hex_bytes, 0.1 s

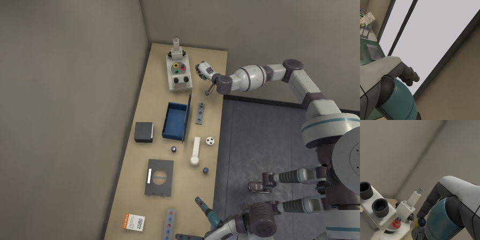R 99 1282 854, -25 86 45, -44 -51 74, 8, tips 21 38 153, 24 77 155, 9 56 79. L 20 940 -4, -77 47 44, 49 -2 87, 119, tips 21 14 152, 30 -130 154, 6 -130 154. Base. Camera 1518, -2 92 38, 100 2 0

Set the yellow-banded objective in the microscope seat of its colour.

80A90D89F8518017A6FFF800800800800800800800800800800800800800800800000800800800800800800800800800800800800
